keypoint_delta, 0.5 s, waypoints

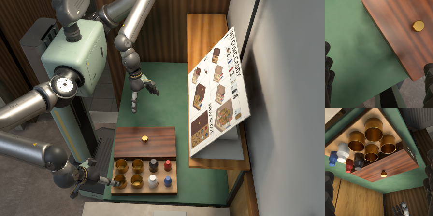R -241 1026 479, 29 86 43, -84 1 55, 126, tips 0 -76 145, 23 74 147, 0 74 147, -23 74 146. L -89 1034 865, 21 96 -19, -60 -3 -80, 126, tips 0 76 145, 23 -74 147, 0 -74 147, -23 -74 147. Base. Camera 2065, 0 78 62, 100 0 0

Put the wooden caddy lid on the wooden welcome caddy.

R496490500499501498499501498t500500500i500500500m500500500r500500500 L504486544518506504474503532t500499500i500500500m500500500r500501500 B500500500
